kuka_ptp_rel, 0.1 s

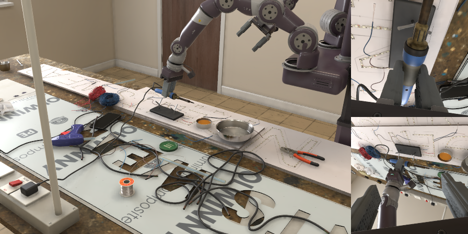R joints -47 -19 44 117 0 -7 -45, 333 107 336, 48 52 -70, -86 11 -50, 90. L joints 21 53 14 76 2 22 -26, 563 375 120, 24 7 -97, 5 99 9, 21. Torso joints 802. Camera -441 1611 743, 56 -72 -42, -79 -61 0

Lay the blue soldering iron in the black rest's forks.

L: PTP_REL {A1 -0.01, A2 0.58, A3 0.04, A4 -0.41, A5 0.01, A6 -0.20, A7 0.01}
L: GRIP(0.0)
